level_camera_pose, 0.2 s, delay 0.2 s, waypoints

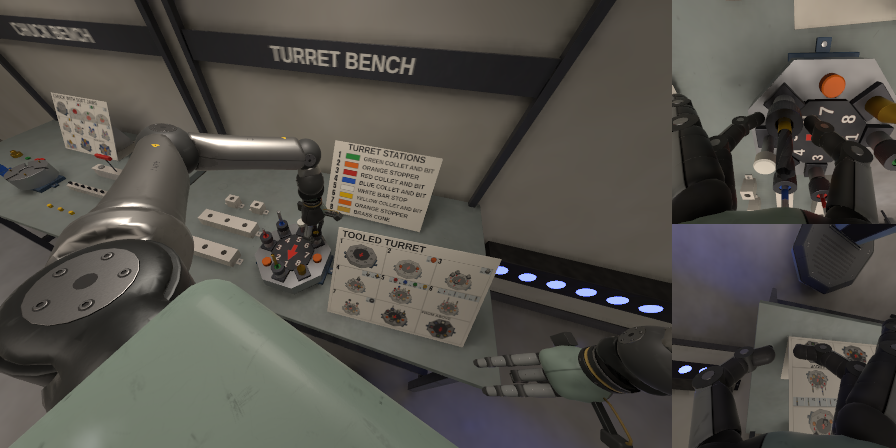R 392 552 49, -6 100 0, -100 -6 3, 18, tips 0 -19 129, 23 102 129, 0 17 131, -23 102 129. L -73 631 486, 0 100 0, -40 0 -92, 46, tips 0 33 145, 23 -101 131, 0 -30 147, -23 -102 129. Base. Head 32 50. Camera 754, 0 77 64, 100 0 0
R598638262494600500400494503018t500500500i500500500m500500500r500500500 L482658372500600500460500408046t500500500i500500500m500500500r500500500 B500500500 E500500

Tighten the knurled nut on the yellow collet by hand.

R598638262495600501400495502019m500501500 L482658371500600500460500408040t500497500i500498498m500504500 E496500
